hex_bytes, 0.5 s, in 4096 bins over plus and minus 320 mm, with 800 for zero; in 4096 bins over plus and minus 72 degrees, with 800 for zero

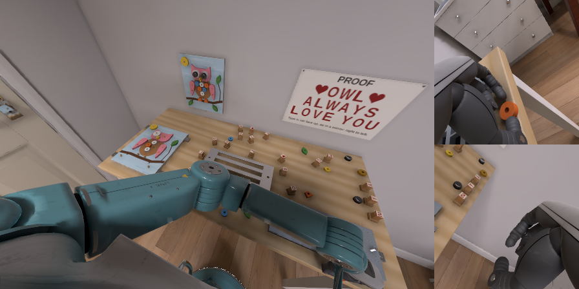R 531 354 -39, 0 100 0, 54 0 84, 9, tips 18 29 106, 18 64 108, 7 43 74. L 329 520 18, 0 100 0, -97 0 25, 17, tips 17 -24 107, 17 -69 108, 6 -44 74. Base. Head 23 46. Camera 520, 0 72 70, 100 0 0

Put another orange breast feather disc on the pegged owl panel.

800800800800800800E6D8008008008008008008008008008007FF806800800800E808007E080080082F800800800800800800800800800
